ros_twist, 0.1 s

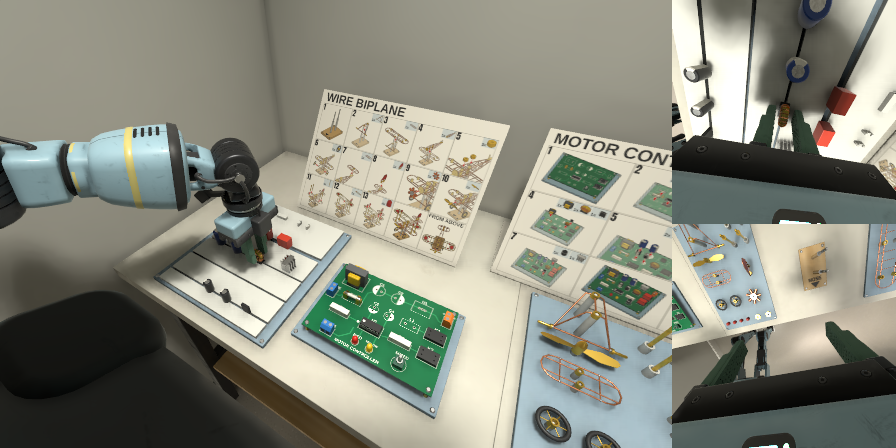R 413 -384 324, 0 0 -100, 0 -100 0, 110. L 462 415 24, 1 0 -100, 100 1 1, 23. Base. Head 31 41. Camera 173 44 491, 64 39 -66, 52 -85 0

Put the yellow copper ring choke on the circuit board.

right_twist: {linear: {x: 0.000, y: 0.000, z: 0.000}, angular: {x: 0.00, y: 0.00, z: 0.00}}
right_gripper: {position: 0.110}
left_twist: {linear: {x: 0.000, y: 0.000, z: 0.000}, angular: {x: 0.00, y: 0.00, z: 0.00}}
left_gripper: {position: 0.007}
cmd_vel: {linear: {x: 0.000, y: 0.000}, angular: {z: 0.00}}
head: {pan: 0.00, tilt: 0.00}
